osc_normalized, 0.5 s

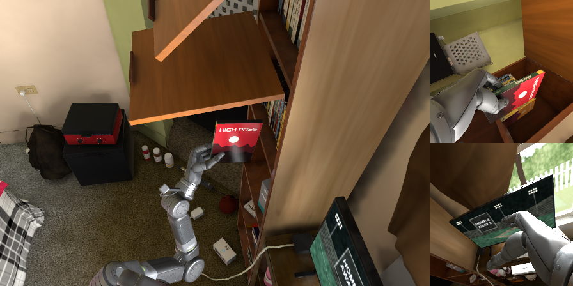R 393 -192 441, 60 66 -45, 75 -66 2, 96, tips 15 -12 123, 21 106 124, 4 106 125, -13 107 122, -28 104 102. L 544 370 430, 83 -32 45, -25 -95 -20, 9, tips 15 -33 124, 20 -59 126, 4 -56 126, -12 -52 122, -28 -53 109. Camera 225 -195 1253, 30 56 -77, 88 -48 -1

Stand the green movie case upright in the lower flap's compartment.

[-0.001, -0.001, 0.000, 0.000, 0.000, 0.000, -1.00, 0.000, 0.000, 0.000, 0.000, 0.000, 0.000, 0.000, 0.000, 0.000, 0.000, 0.000, 0.000, 0.000, 0.000, 0.000, 0.031, -0.065, 0.164, -0.151, -0.022, -0.068, 1.00, 0.000, 0.000, 0.000, 0.000, 0.000, 0.000, 0.000, 0.000, 0.000, 0.000, 0.000, 0.000, 0.000, 0.000, 0.000]
